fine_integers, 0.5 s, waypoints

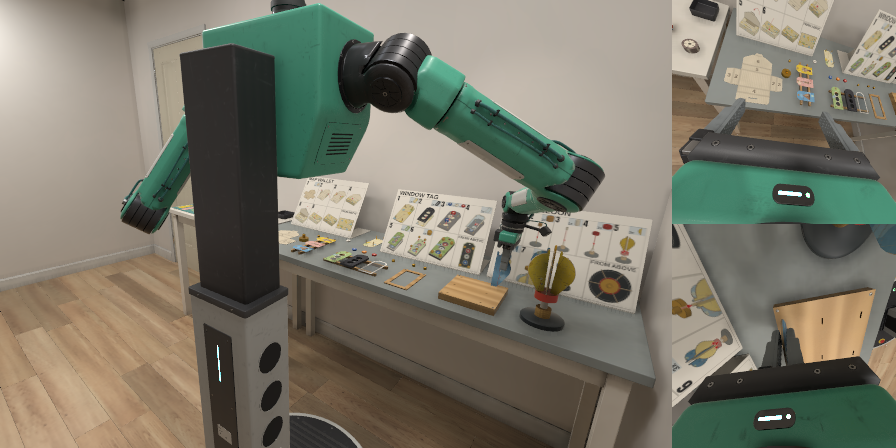R 591 -439 101, 0 5 -100, -100 8 0, 9. L 330 560 302, 76 -23 -61, -17 -97 15, 110. Base. Camera -557 -529 500, 81 53 -26, 55 -83 2
59148,-43867,10133,-21064,22834,508,877,32998,56017,30154,26419,-1264,12635,11000,0,0,0

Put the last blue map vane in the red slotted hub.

58977,-44195,12529,-21156,22729,409,0,32993,56006,30171,26414,-1266,12641,11000,-1,-15,-1
